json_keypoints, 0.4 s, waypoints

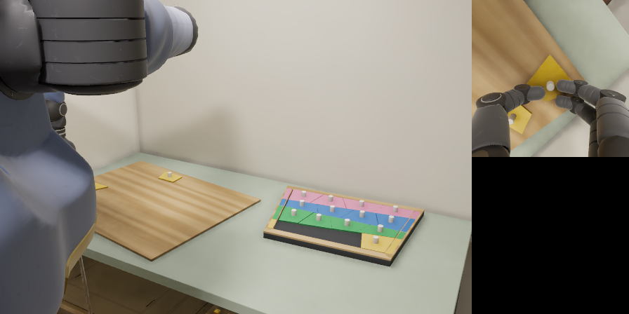R 747 182 25, -3 4 -100, -19 98 4, 17, tips 0 -20 158, 15 19 160, -15 19 160. Base. Camera -516 -470 600, 94 8 -33, 8 -100 0
{"arm": {"points": [749.9, 176.9, 145.2, 750.4, 163.7, 24.5, 743.3, 199.6, 26.1], "thumb": [0.0, -20.0, 158.4], "index": [15.2, 19.1, 159.7], "middle": [-15.2, 19.1, 159.7]}, "base": [0.0, 0.0, 0.000]}

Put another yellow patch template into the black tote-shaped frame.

{"arm": {"points": [750.0, 176.1, 134.4, 749.8, 167.5, 14.0, 744.6, 194.2, 15.2], "thumb": [0.0, -15.5, 158.2], "index": [15.2, 12.7, 159.7], "middle": [-15.2, 13.2, 159.6]}}
